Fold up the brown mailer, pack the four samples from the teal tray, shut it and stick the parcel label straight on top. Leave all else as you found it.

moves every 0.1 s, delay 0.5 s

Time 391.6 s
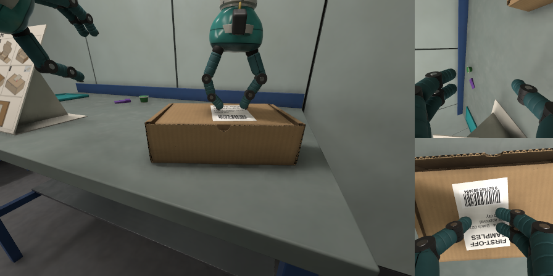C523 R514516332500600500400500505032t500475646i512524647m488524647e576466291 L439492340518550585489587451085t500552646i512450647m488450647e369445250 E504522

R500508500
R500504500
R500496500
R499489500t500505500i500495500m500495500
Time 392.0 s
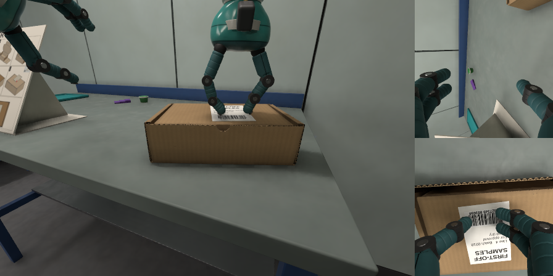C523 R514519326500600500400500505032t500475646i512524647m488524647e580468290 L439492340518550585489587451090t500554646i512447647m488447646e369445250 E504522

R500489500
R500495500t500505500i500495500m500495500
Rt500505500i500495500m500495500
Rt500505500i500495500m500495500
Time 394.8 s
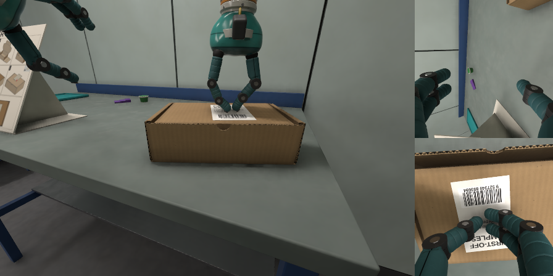C523 R514518335500600500400500505002t500490645i512509646m488510647e574467292 L439492340518550585489587451090t500554646i512447647m488447646e369445250 E504522

R500509522
R500515508
R500511500
R500504499 L500500500
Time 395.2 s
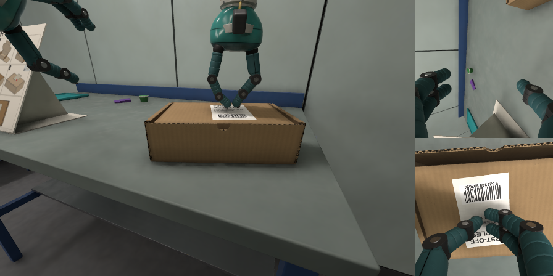C523 R514515341500600500400500505003t500489646i512509646m488510647e571465292 L439492340518550585489587451090t500554646i512447647m488447646e369445250 E504522

R500494500500500500500
R502484497t500495500i500505500m500505500
R511477486t500495500e520487496
R521480474i500505500e535489493
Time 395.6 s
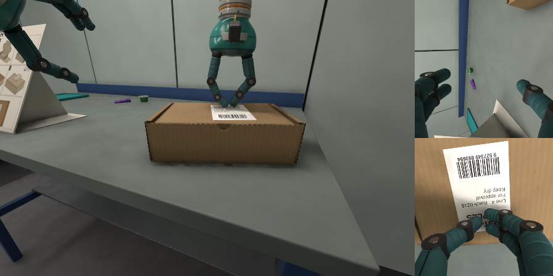C523 R514518345500600500400500505003t500489645i512509646m488510646e567467293 L439492340518550585489587451090t500554646i512447647m488447646e369445250 E504522

R529486466t500492500i500509500m500508500
R532490462t500495500i500506500m500505500
R532490461499501500500t500489500i500512500m500512500
R532490460t500496500i500505500m500505500
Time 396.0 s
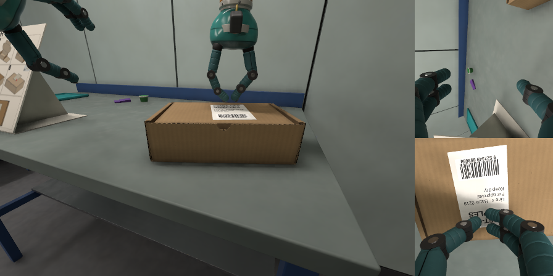C523 R516512342500600500400500505010t500486645i512512646m488513646e571464292 L439492340518550585489587451090t500554646i512447647m488447646e369445250 E504522

R532490459t500489500i500511500m500511500
R533490459t500495500i500504500m500504500
R533491460499501500500t500489500i500511500m500511500e538491473
R533490460t500496500i500504500m500504500
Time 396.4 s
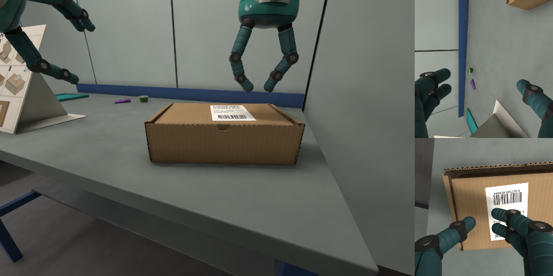C523 R529507326500600501400500505026t500478645i512521646m488520646e590462286 L439492340518550585489587451090t500554646i512447647m488447646e369445250 E504522

R532490460t500490500i500511500m500511500
R532491459t500496500i500505500m500505500
R533491460t500489500i500511500m500511500
R530491464499501499500t500484500i500516500m500516500
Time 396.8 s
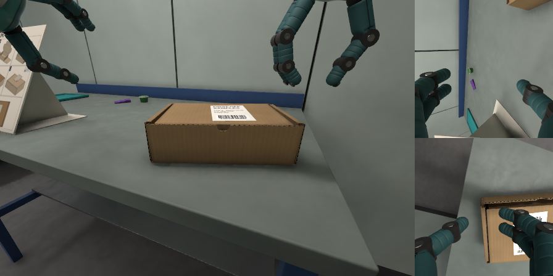C523 R544502307499600501400499506048t500467645i512531646m488531647e608460276 L439492340518550585489587451090t500554646i512447647m488447646e369445250 E504522

R517494478
R505498493499500500500
hold
hold
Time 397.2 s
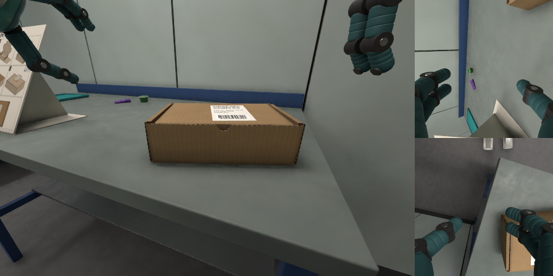C523 R556498291499600501400499507062t500460646i512539647m488539647e623455260 L439492340518550585489587451090t500554646i512447647m488447646e369445250 E504522

hold
hold
L500500499
L500500498
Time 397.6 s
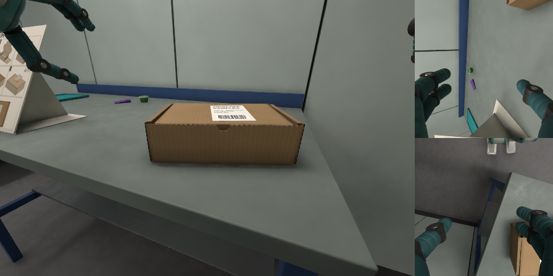C523 R561497286500600500400500507089t500446646i512552647m488552647e626454253 L439492340518550585489587451090t500554646i512447647m488447646e369445250 E504522

hold
hold
L500500500
hold
hold
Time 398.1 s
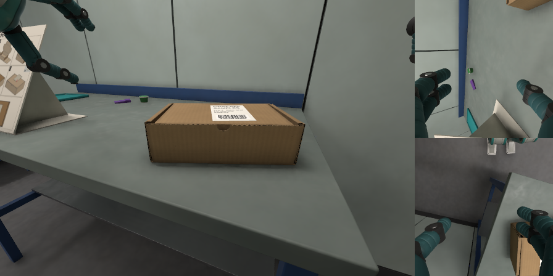C523 R561497286500600500400500507090t500446645i512553647m488553647e626454254 L439492339518550585489587451090t500554646i512447647m488447646e369445250 E504522

hold
hold
hold
hold
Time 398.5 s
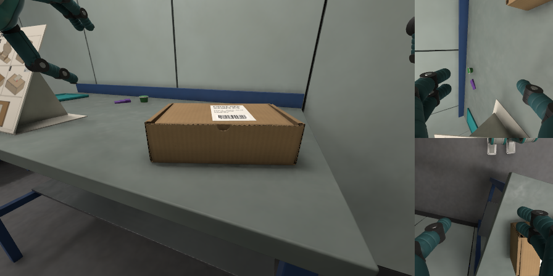C523 R561497286500600500400500507090t500446645i512553647m488553647e626454254 L439492339518550585489587451090t500554646i512447647m488447646e368445249 E504522

hold
hold
hold
hold
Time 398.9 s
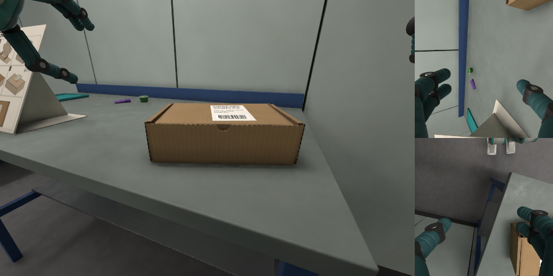C523 R561497286500600500400500507090t500446645i512553647m488553647e626454254 L439492339518550585489587451090t500554646i512447647m488447646e368445249 E504522

done
